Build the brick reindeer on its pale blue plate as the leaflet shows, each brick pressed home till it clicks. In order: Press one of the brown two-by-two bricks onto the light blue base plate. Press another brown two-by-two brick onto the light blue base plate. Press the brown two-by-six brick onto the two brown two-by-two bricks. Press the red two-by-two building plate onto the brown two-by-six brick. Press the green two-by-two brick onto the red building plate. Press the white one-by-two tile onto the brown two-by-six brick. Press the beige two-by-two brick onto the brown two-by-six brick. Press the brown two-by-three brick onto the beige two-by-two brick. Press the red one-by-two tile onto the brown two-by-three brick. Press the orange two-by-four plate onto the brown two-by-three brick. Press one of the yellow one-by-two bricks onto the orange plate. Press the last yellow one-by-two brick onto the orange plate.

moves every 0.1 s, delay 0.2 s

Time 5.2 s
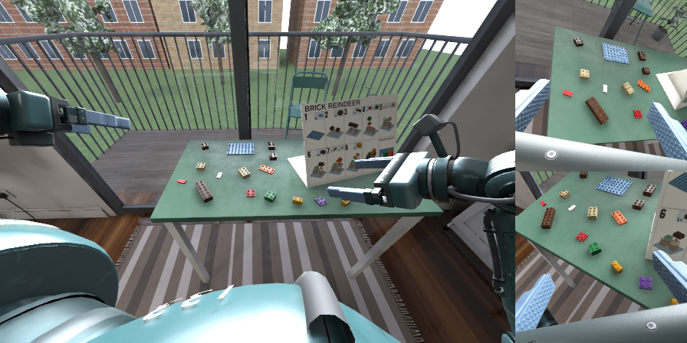C541 R549568318446556563573495568110e606595245 L421544331529556578596480479110e378576256

hold
L505502503500501500500
L513506507501503501500
L525511514502506502500
L536515520502510502500
L542518524503512502500
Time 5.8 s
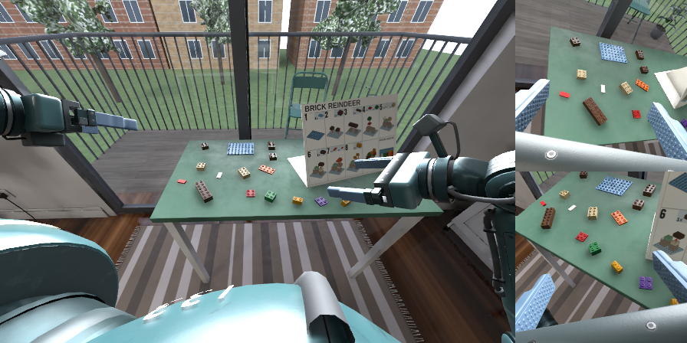C541 R549568318446556563573495568110e606595245 L426546334531555577595482475110e378575257

L544519525504514503500
L545519525505515503500
L544518525505515502500
L544518525505515502500
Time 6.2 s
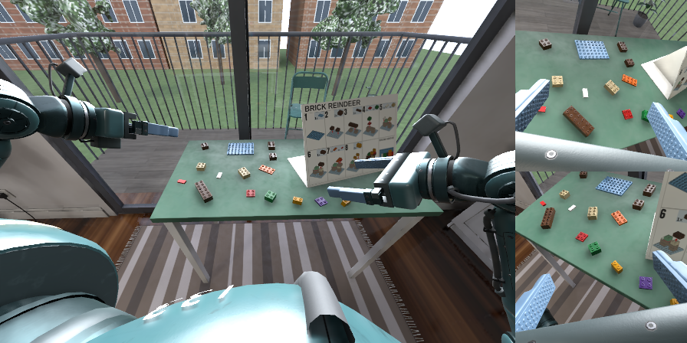C541 R549568318446556563573495568110e606595245 L442553343542554573590487458110e376570260

L544519524505515502500
L541523523505515502500
L536529522505514501500e510424531
L528536519505512501500
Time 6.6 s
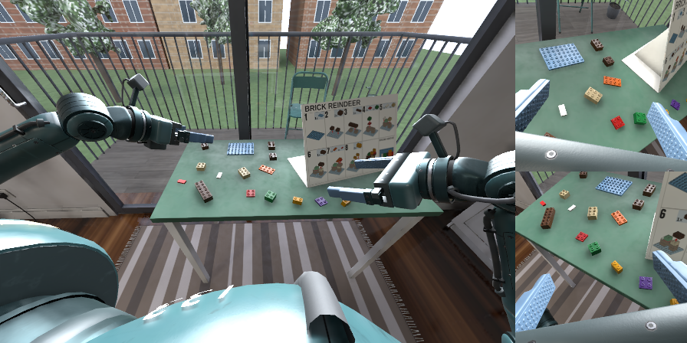C541 R549568318446556563573495568110e606595245 L461561354556551566579493439110e373552269

L522542514505512501500
L514538508504509500500
L508527504502506500500
L503516502
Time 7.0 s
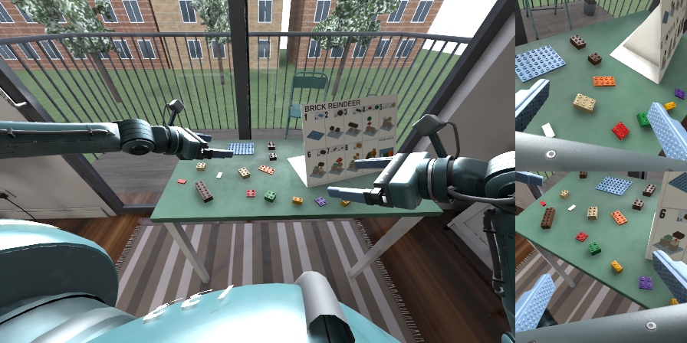C541 R549568318446556563573495568110e606595245 L472577361566548558566499425110e379527283

L501507501
hold
hold
hold
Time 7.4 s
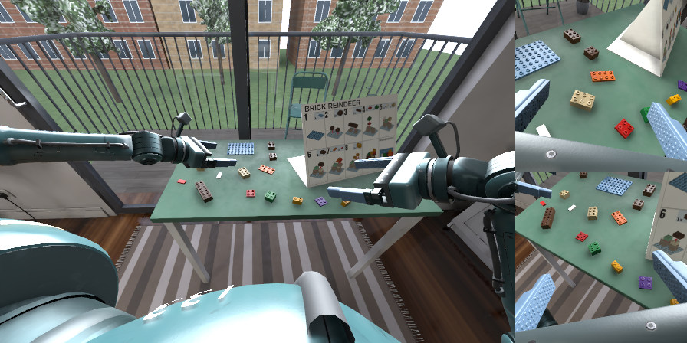C541 R549568318446556563573495568110e606595245 L474583362568547556564500423110e382530287

hold
B499502497
B497506491
L500500500 B495510485
B493513479
B491517474
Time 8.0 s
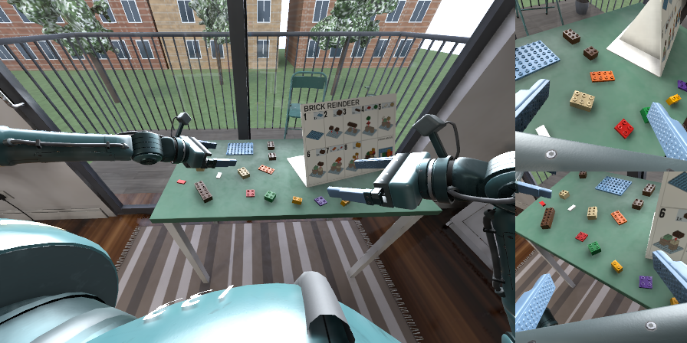C541 R549568318446556563573495568110e606595245 L474583362568547556564500423110e381530287

B490521468
B488524464
B487527459
B485530454
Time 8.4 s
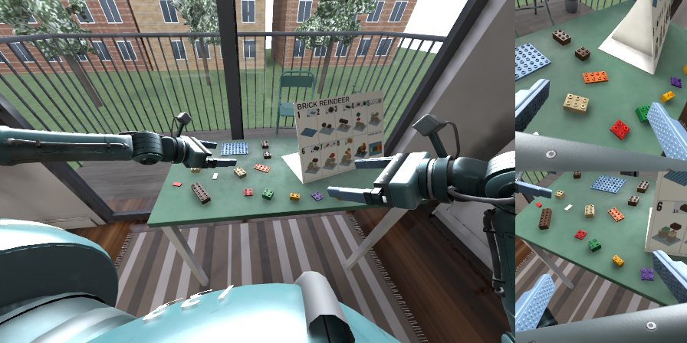C541 R549568318446556563573495568110e606595245 L474583362568547556564500423110e381530287

B484532450
B484534447
B483536445
B482539442
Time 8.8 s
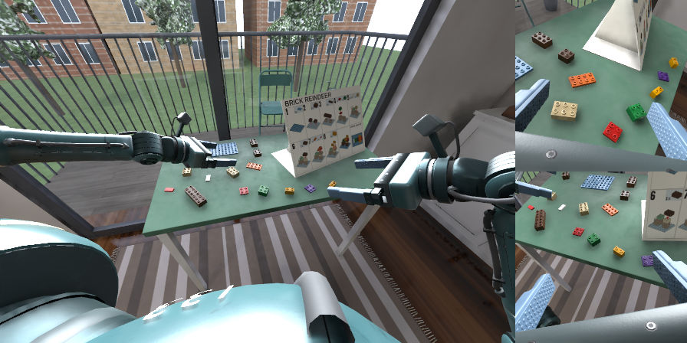C541 R549568318446556563573495568110e606595245 L474583362568547556564500423110e382530287

B481540440
B482540439
B481540438
B481540438
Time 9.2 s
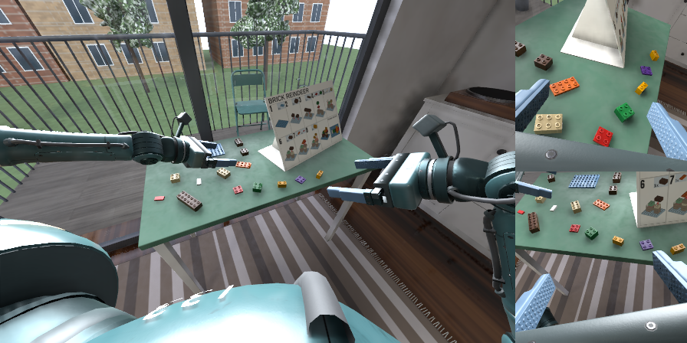C541 R549568318446556563573495568110e606595245 L474583362568547556564500423110e382530287

B481540439
B482540440
B482539442
B483537444
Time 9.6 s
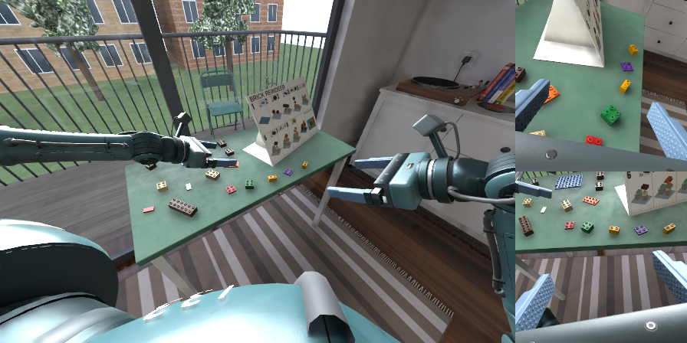C541 R549568318446556563573495568110e606595245 L474583362568547556564500423110e382530287

B483535447
B484532450
B486530453
B487527457
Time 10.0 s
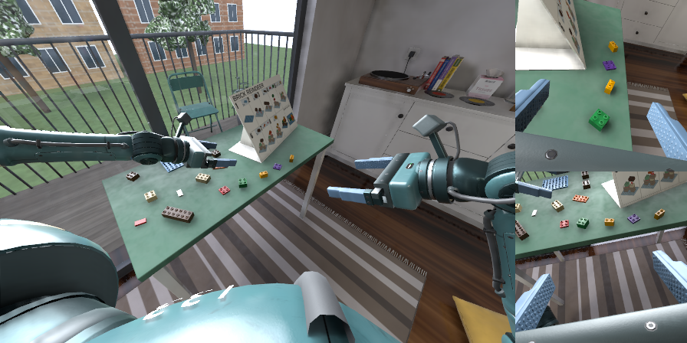C541 R549568318446556563573495568110e606595245 L474583362568547556564500423110e382530287

B488525462
B489521468
B491518473
B493514478
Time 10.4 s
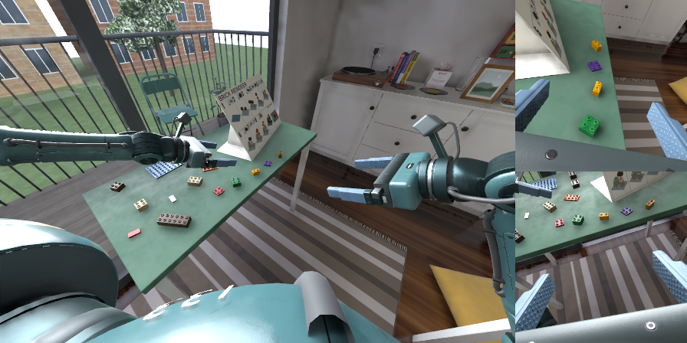C541 R549568318446556563573495568110e606595245 L474583362568547556564500423110e382530287

B495510484
B496506490
B498503495
hold
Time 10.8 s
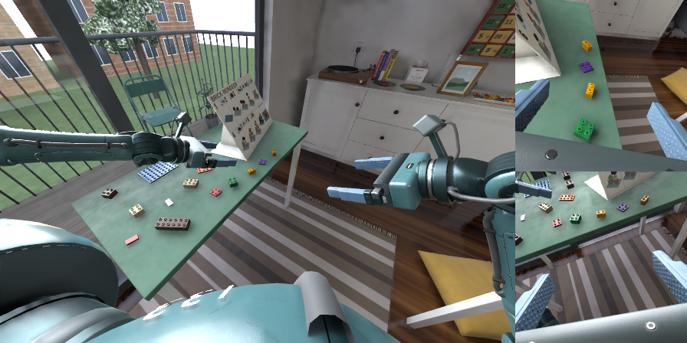C541 R549568318446556563573495568110e606595245 L474583362568547556564500423110e382530287

hold
hold
hold
L490502498499499500500
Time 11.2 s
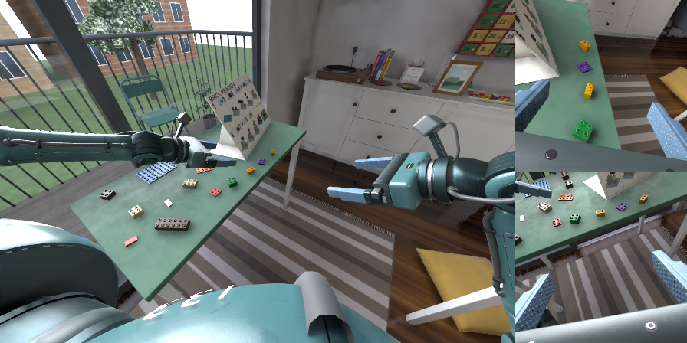C541 R549568318446556563573495568110e606595245 L474583362568547556564500423110e382530287

L480504497499497501500e493492487
L471504496499496502500e492490482
L466506495498495502500e493486480
L463507495497494502460
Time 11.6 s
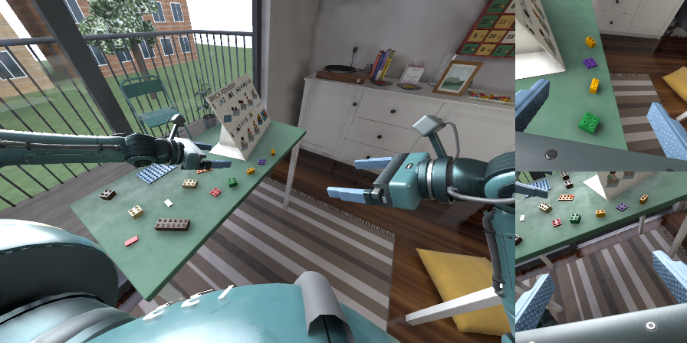C541 R549568318446556563573495568110e606595245 L468585361566548558566500425110e380529285

L459508494497493503460
L454509494497491504460
L450510493496490504460
L447510493495490504462
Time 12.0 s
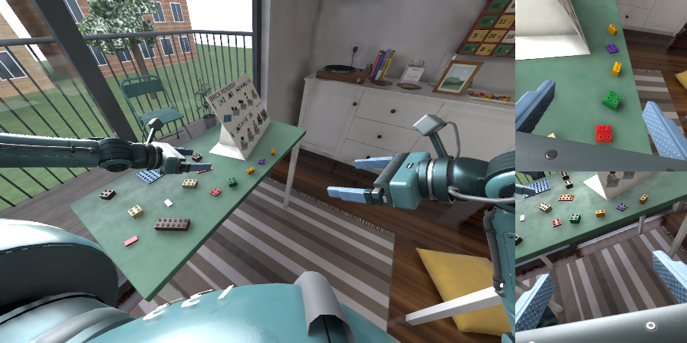C541 R549568318446556563573495568110e606595245 L451587358558553562573500431094e378521276

L445510493494489504500
L445510493494488504500e508475489
L445511493495488504500e509478494
L445511493495488504500e510479497
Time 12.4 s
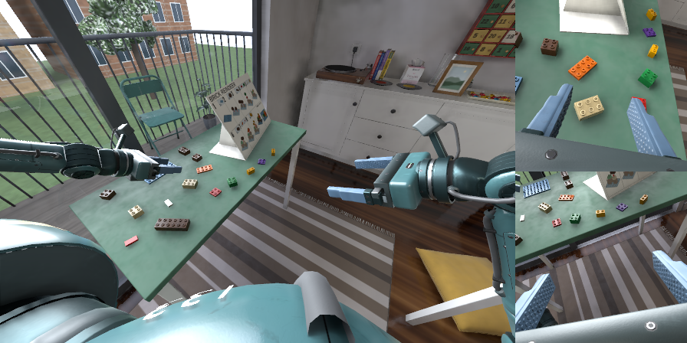C541 R549568318446556563573495568110e606595245 L429591355545560566582499443058e379511268

L445510493494488504500e511481501
L445510492494489503500
L445510492494489503500
L445510493494489502500
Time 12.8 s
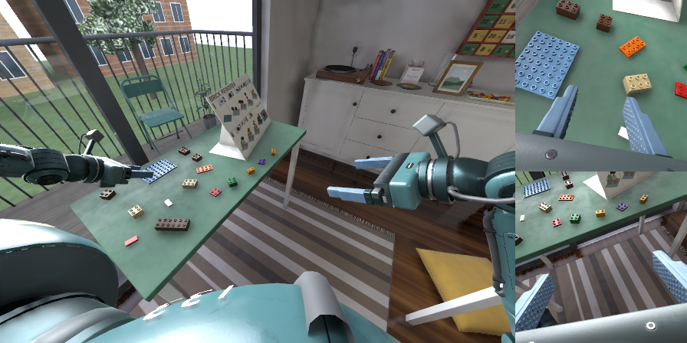C541 R549568318446556563573495568110e606595245 L405595352531567567591500459051e383502266

L445510493494489502500
L446511493495490502500e507500516
L450515495495491502500
L454520497495492502500
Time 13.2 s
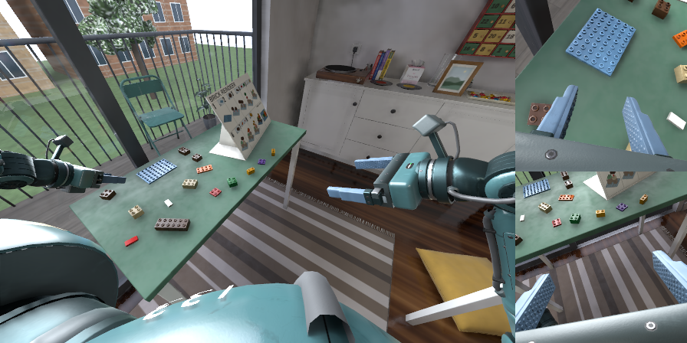C541 R549568318446556563573495568110e606595245 L382599349518574565596500473051e387499271

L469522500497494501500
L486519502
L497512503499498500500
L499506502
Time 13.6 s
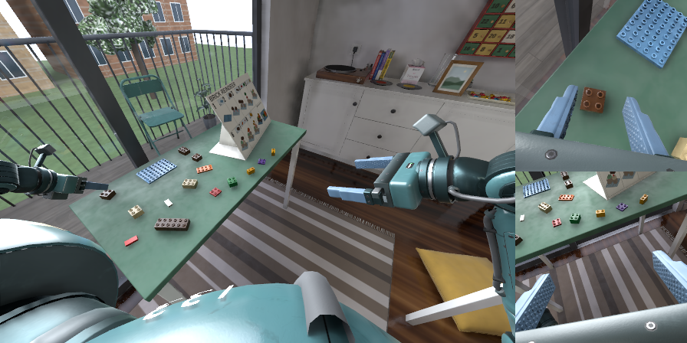C541 R549568318446556563573495568110e606595245 L366607348511577562599500483051e386504277

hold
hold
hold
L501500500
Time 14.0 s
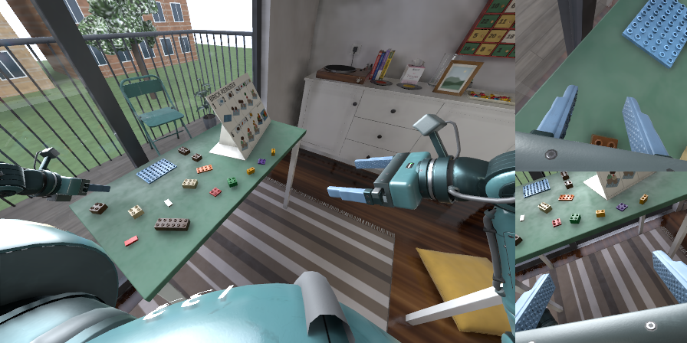C541 R549568318446556563573495568110e606595245 L365610348510578562599500484051e385507278

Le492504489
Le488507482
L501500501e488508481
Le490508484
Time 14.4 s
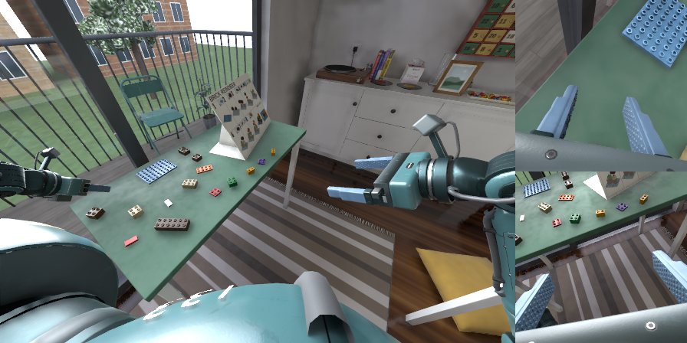C541 R549568318446556563573495568110e606595245 L365610348510578562599500484051e384507276

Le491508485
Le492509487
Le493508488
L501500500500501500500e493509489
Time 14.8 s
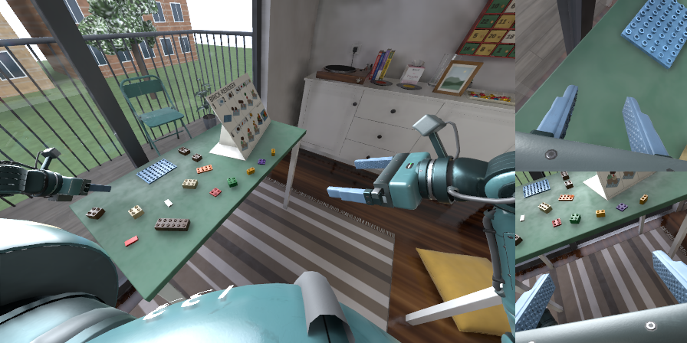C541 R549568318446556563573495568110e606595245 L365610349510578562599500484051e379511269

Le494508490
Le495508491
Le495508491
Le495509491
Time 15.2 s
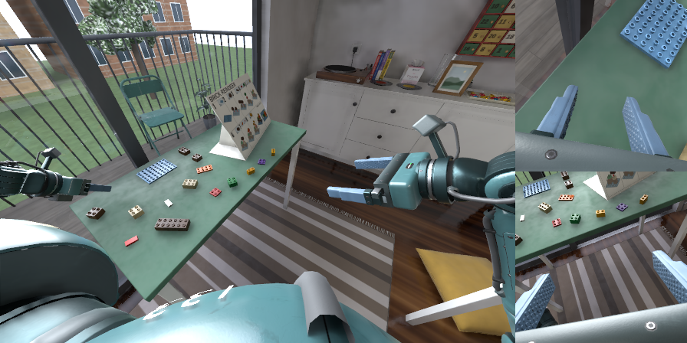C541 R549568318446556563573495568110e606595245 L365610348510578562599500484051e376514264

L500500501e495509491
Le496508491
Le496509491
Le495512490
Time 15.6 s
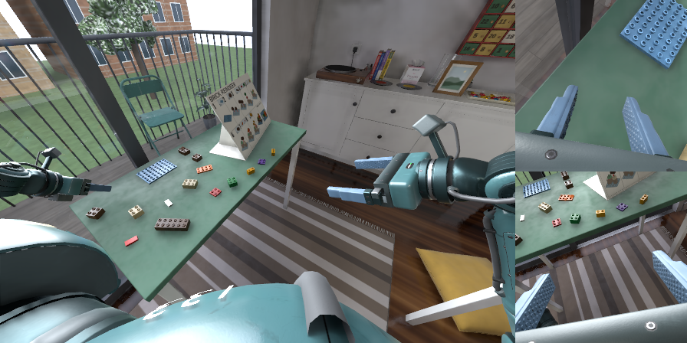C541 R549568318446556563573495568110e606595245 L365610349510578562599500484051e374518260

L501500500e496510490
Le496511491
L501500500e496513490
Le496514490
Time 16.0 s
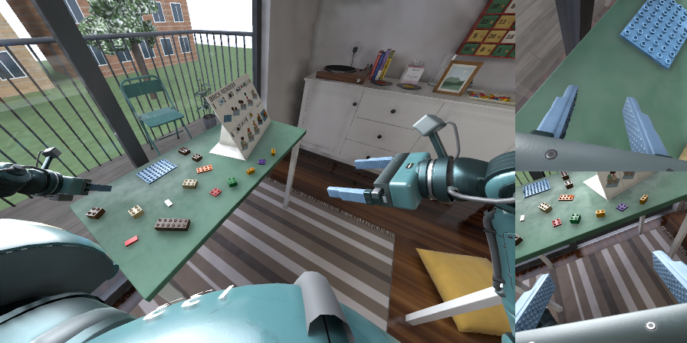C541 R549568318446556563573495568110e606595245 L365610349510578562599500484051e372522256

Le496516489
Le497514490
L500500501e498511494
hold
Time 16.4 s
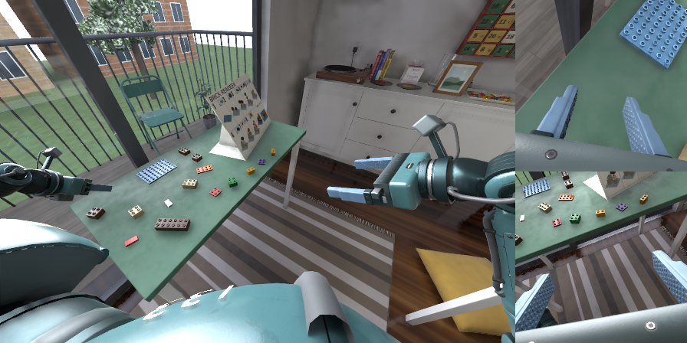C541 R549568318446556563573495568110e606595245 L366610348510578562599500484051e371528251

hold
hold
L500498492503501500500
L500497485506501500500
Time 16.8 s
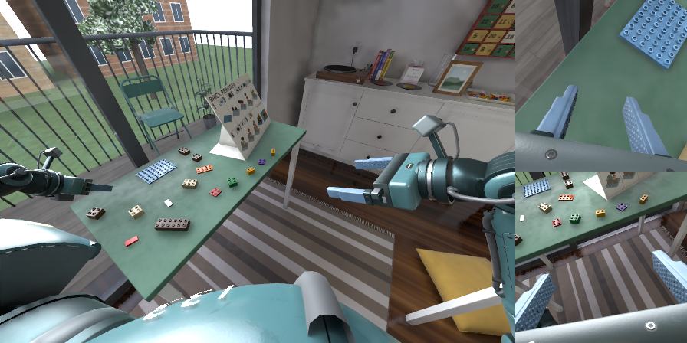C541 R549568318446556563573495568110e606595244 L366610349510578562599500484051e370531250

L500494478510501499500
L501493474513501498500
L502494472514501497500
L503497474513501497500
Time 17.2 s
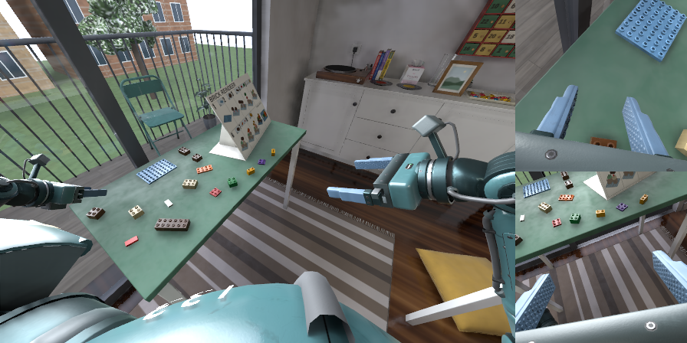C541 R549568318446556563573495568110e606595244 L366609341511571570599501483051e370532242

L503503483509501498500
L502507493505500499500
L501506499
L500503500
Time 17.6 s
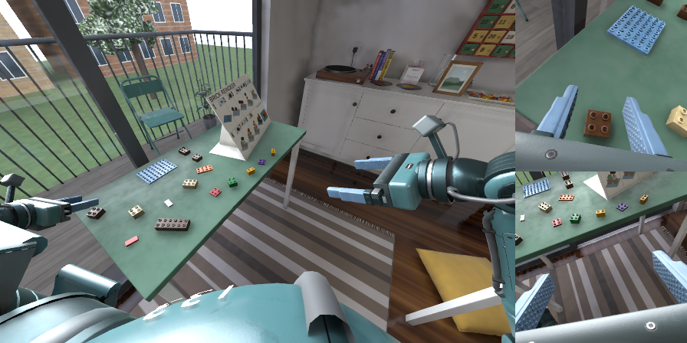C541 R549568318446556563573495568110e606595245 L367609332514558580598500482051e373543223

hold
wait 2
L500504500
L501510499
L502517497500499500500
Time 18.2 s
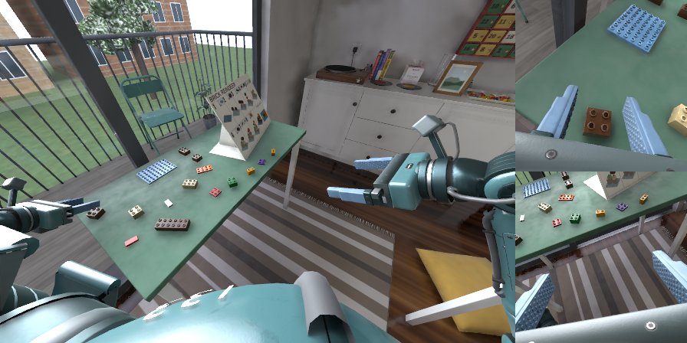C541 R549568318446556563573495568110e606595244 L367610332514557581598500483051e374546222

L502521496500498500500
L501517497500498500500
L500510498500499500492
L500505499
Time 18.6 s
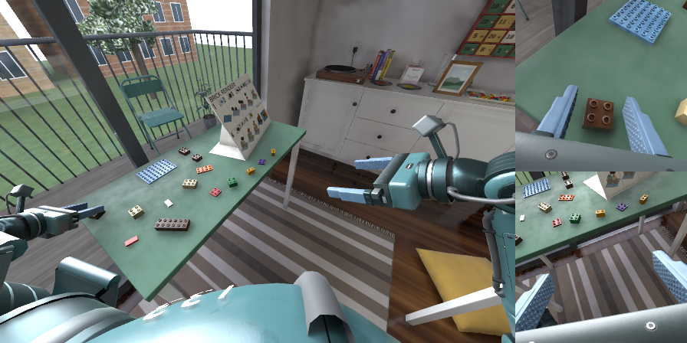C541 R549568318446556563573495568110e606595244 L368616331513557581599500484051e374550222

hold
hold
L500500500500500500460
L500500500500500500460
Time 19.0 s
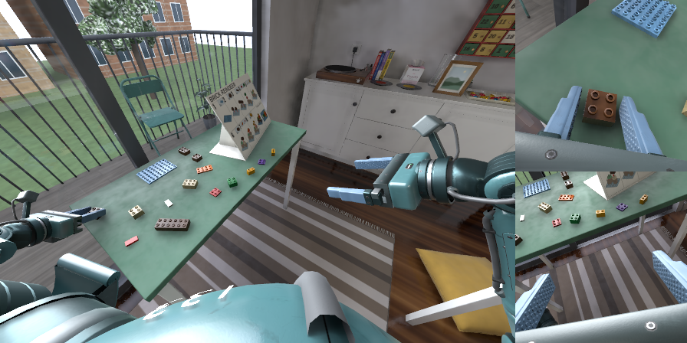C541 R549568318446556563573495568110e606595244 L368619331512557581599500485043e374552222

L500500500500500500465
hold
L500499500
L502493503
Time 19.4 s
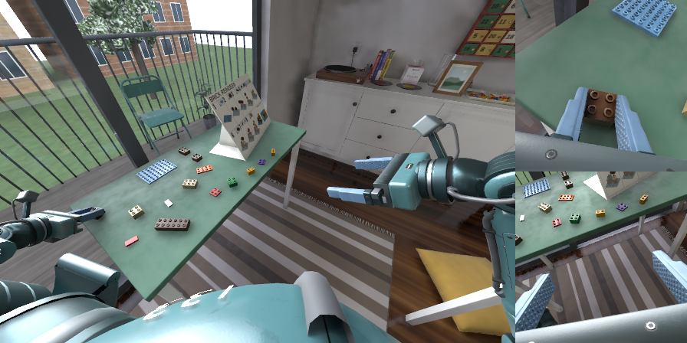C541 R549568318446556563573495568110e606595244 L368619331512557581599500485030e374552222

L506487509500502500500
L513486523500505500500
L519488536500507500500
L522491543500508500500
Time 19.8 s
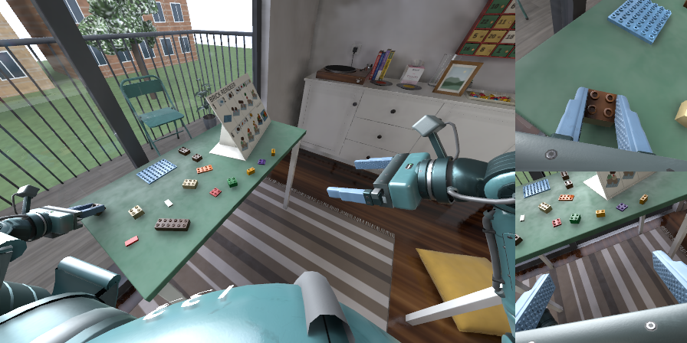C541 R549568318446556563573495568110e606595245 L370615336515557581598500482030e373548226

L522493545500509500500
L522494544500510500500
L522495544500511500500e500508542
L522494544500511500500e502502547
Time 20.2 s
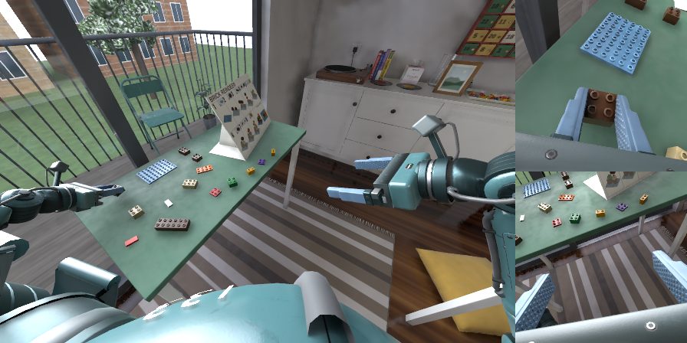C541 R549568318446556563573495568110e606595244 L378612352524557578596500470030e370547240

L522494544500510500500e505491552
L522495543500510500500e509487554
L522496543501510500500
L521502542501509501500
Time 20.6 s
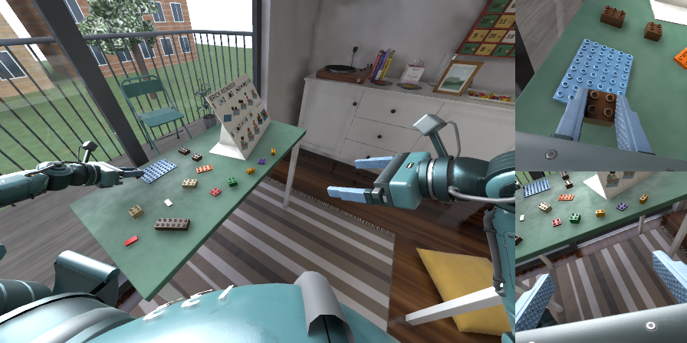C541 R549568318446556563573495568110e606595245 L388609371536558573590500456030e371546260

Re500499500 L520507538500507500500e521501548
L515512526500505500500e518507533
L508514513e511508520
L503507506e505505508
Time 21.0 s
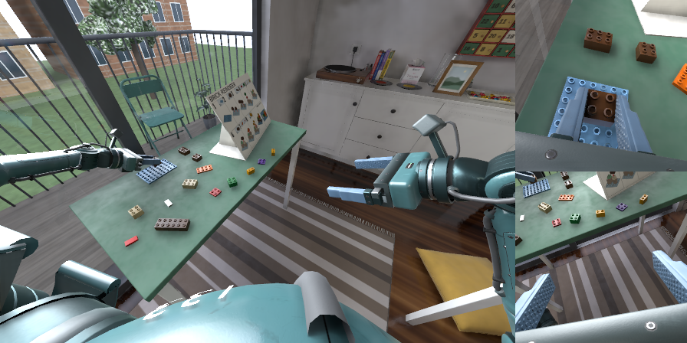C541 R549568318446556563573495568110e606595245 L396611388545557568583500445030e378544283

L501503502500500500500
hold
hold
hold
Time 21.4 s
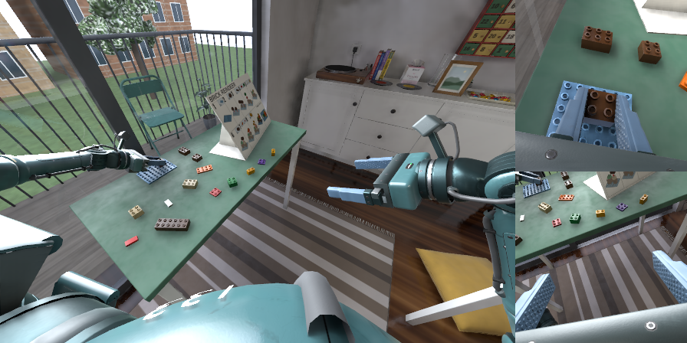C541 R549568318446556563573495568110e606595245 L398614390546557568583500444030e381546288

L501502502
L502504505
L502505505500499500500
L501504503
L500503501
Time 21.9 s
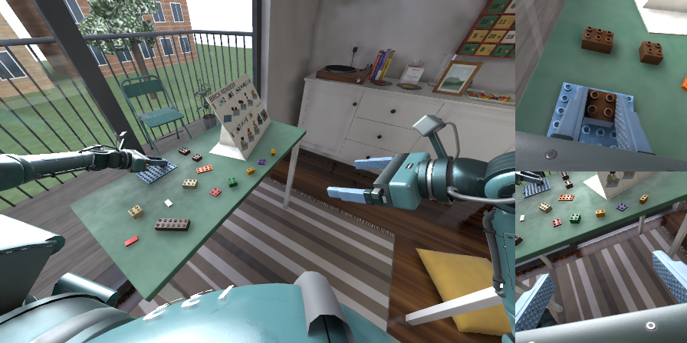C541 R549568318446556563573495568110e606595244 L398615391546557568583500444030e382547289

L500504500
L500504500
L500504500
L500504500
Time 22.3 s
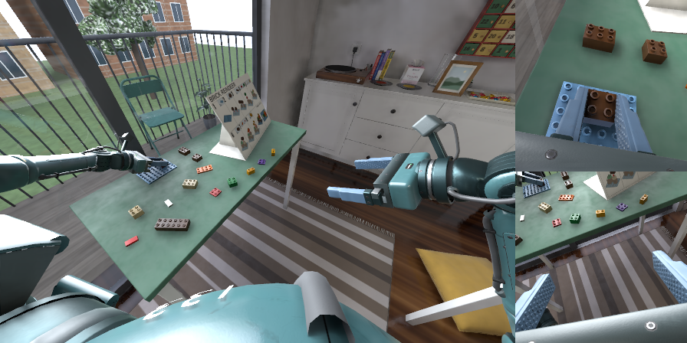C541 R549568318446556563573495568110e606595245 L398617392546557568583500444030e383548290

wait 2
L500502500
L500501500
L501501500
L502501499
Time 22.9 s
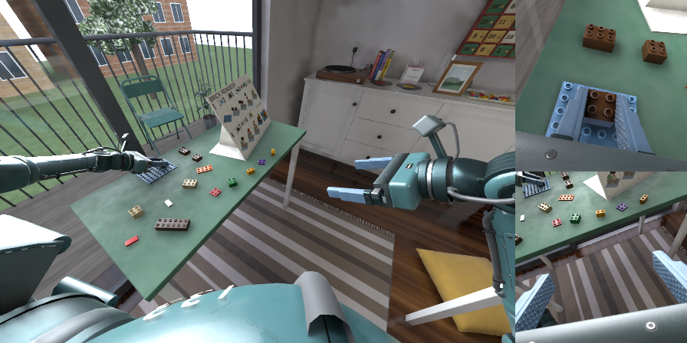C541 R549568318446556563573495568110e606595245 L398617392546557569583500444030e383548290

L501501501
L499501502
L498501501
L498501498
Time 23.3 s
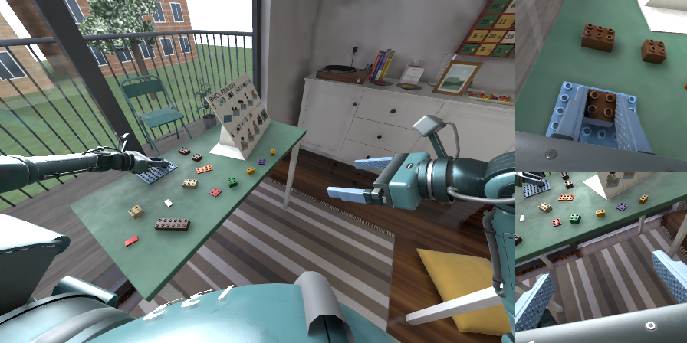C541 R549568318446556563573495568110e606595245 L399617392546557568583500444030e383548290

L499501497
hold
L501502500
L501502501
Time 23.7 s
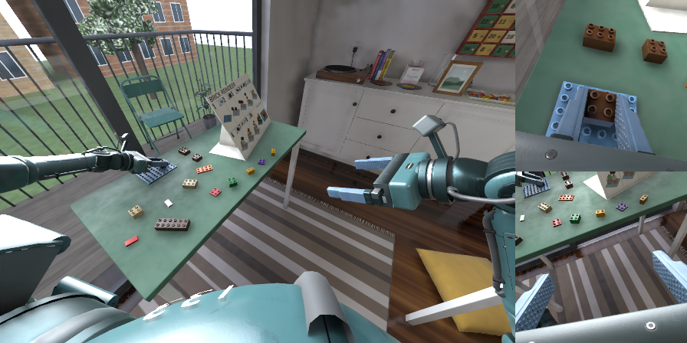C541 R549568318446556563573495568110e606595245 L398617392546557568583500444030e383548290

L500504501
L500507501
L500510500499500501500
L500513499498500501500
hold
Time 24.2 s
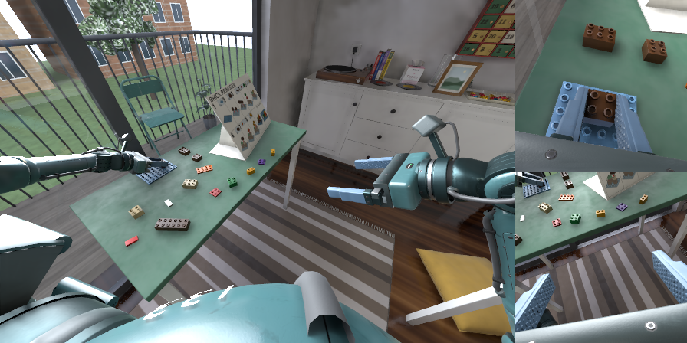C541 R549568319446556563573495568110e606595245 L398617392546557569583500444030e383549291

hold
L500511499
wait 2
L500507500
L500504500499500500500
